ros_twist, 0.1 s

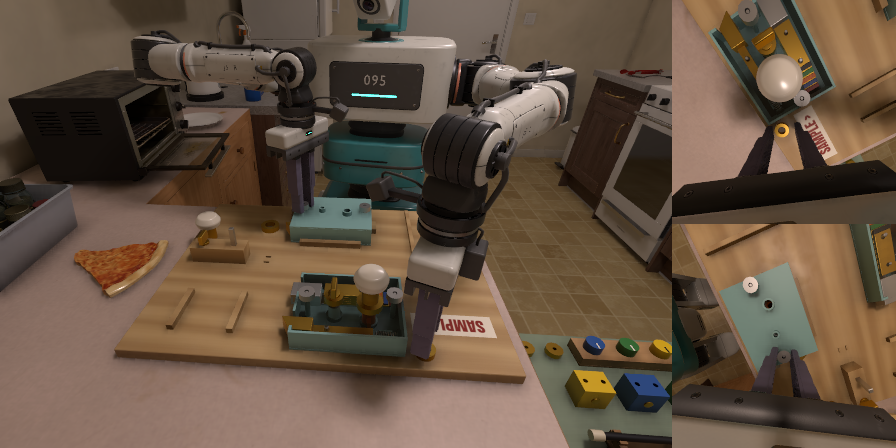R 355 -110 974, 1 1 -100, 93 -37 0, 23. L 624 143 950, 0 0 -100, -97 24 0, 39. Base. Camera 968 95 1331, -83 -18 -53, -22 98 0

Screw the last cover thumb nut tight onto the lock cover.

right_twist: {linear: {x: 0.000, y: 0.000, z: 0.000}, angular: {x: -0.02, y: 0.02, z: -2.11}}
right_gripper: {position: 0.017}
left_twist: {linear: {x: 0.000, y: 0.000, z: 0.000}, angular: {x: 0.00, y: 0.00, z: 0.00}}
left_gripper: {position: 0.039}
cmd_vel: {linear: {x: 0.000, y: 0.000}, angular: {z: 0.00}}
